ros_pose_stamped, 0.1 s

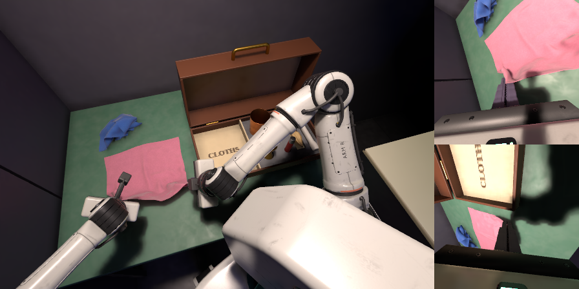R 406 -3 886, 50 11 -86, -80 43 -42, 2. L 491 237 887, 53 10 -84, -53 -74 -42, 2. Base. Camera 124 87 1584, 43 -30 -85, -57 -82 -1
right_pose: {position: {x: 0.4060, y: -0.0028, z: 0.8860}, orientation: {x: -0.525, y: 0.808, z: -0.096, w: 0.250}}
right_gripper: {position: 0.0017}
left_pose: {position: {x: 0.4905, y: 0.2368, z: 0.8869}, orientation: {x: -0.901, y: 0.331, z: -0.238, w: 0.145}}
left_gripper: {position: 0.0018}
base: {forward: 0.0000, left: 0.0000, turn_left: 0.000}

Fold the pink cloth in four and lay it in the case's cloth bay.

right_pose: {position: {x: 0.3776, y: 0.0079, z: 0.8641}, orientation: {x: -0.526, y: 0.809, z: -0.096, w: 0.244}}
right_gripper: {position: 0.0000}
left_pose: {position: {x: 0.4626, y: 0.2470, z: 0.8643}, orientation: {x: -0.903, y: 0.348, z: -0.204, w: 0.150}}
left_gripper: {position: 0.0001}
